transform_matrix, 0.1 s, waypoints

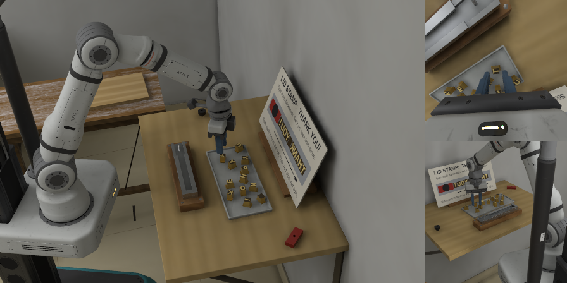R 511 210 63, 0 0 -100, 12 99 0, 28. Camera 725 -1154 1242, -13 75 -64, 99 13 -5
matrix: -0.992 0.123 0.005 0.511 0.123 0.992 0.000 0.210 -0.005 0.001 -1.000 0.063; gripper: 0.028

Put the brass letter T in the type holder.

matrix: -0.992 0.123 0.005 0.516 0.123 0.992 0.001 0.210 -0.005 0.001 -1.000 0.053
